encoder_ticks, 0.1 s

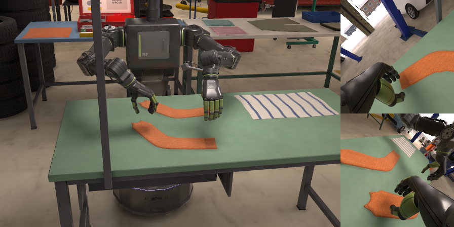R joints 80 20 -62 54 102 -89 -66, 573 -82 885, 1 0 -100, -16 99 0, 37, tips 15 22 124, 21 73 125, 4 74 125, -12 75 122, -27 77 109. L joints 81 25 -65 66 55 -74 31, 675 162 903, -1 0 -100, -100 9 1, 40, tips 15 -20 124, 21 -74 125, 4 -74 125, -12 -75 122, -27 -77 110. Torso joints 307. Base. Camera 1961 -155 1529, -90 12 -43, 13 99 1
2957,2270,1343,2664,3204,1037,1295,37,15,22,124,21,73,125,4,74,125,-12,75,122,-27,77,109,2968,2338,1313,2800,2670,1205,2402,40,15,-20,124,21,-74,125,4,-74,125,-12,-75,122,-27,-77,110,307,0,0,2048

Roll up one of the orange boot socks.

2962,2244,1339,2611,3199,1040,1265,40,15,19,124,21,74,125,4,75,125,-12,75,122,-27,78,109,2974,2258,1302,2653,2667,1269,2347,40,15,-19,124,21,-75,125,4,-74,125,-12,-75,122,-27,-77,110,307,0,0,2048
